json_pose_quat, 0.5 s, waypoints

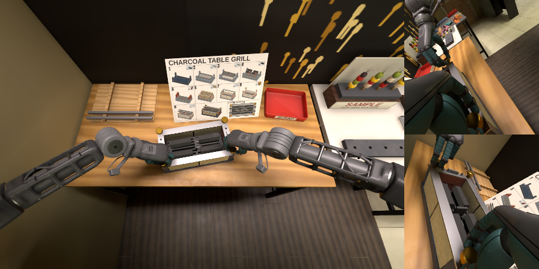R 463 -118 131, 1 2 -100, 55 84 2, 20, tips 13 28 124, 24 63 125, 6 64 126, -10 42 56. L 408 154 131, 1 -3 -100, -7 100 -3, 20, tips 16 -28 124, 24 -63 125, 5 -63 125, -10 -43 56. Base. Head 1 66. Camera 219 1 824, 40 0 -91, 1 -100 0
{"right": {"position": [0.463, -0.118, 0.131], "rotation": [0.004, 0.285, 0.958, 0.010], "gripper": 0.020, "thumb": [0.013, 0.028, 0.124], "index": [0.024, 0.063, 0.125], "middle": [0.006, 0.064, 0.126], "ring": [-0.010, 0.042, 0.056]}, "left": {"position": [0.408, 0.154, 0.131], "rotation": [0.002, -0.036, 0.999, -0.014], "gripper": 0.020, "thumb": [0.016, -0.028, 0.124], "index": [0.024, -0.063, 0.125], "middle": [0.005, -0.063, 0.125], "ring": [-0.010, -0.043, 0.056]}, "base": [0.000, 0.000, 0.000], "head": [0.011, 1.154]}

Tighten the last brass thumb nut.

{"right": {"rotation": [0.011, 0.657, 0.754, 0.010], "gripper": 0.006, "thumb": [0.017, 0.044, 0.119], "index": [0.022, 0.055, 0.122], "middle": [0.006, 0.055, 0.122], "ring": [-0.010, 0.043, 0.056]}, "left": {"rotation": [-0.005, 0.384, 0.923, -0.012], "gripper": 0.006, "thumb": [0.015, -0.044, 0.119], "index": [0.022, -0.055, 0.122], "middle": [0.005, -0.055, 0.122]}, "head": [0.013, 1.154]}
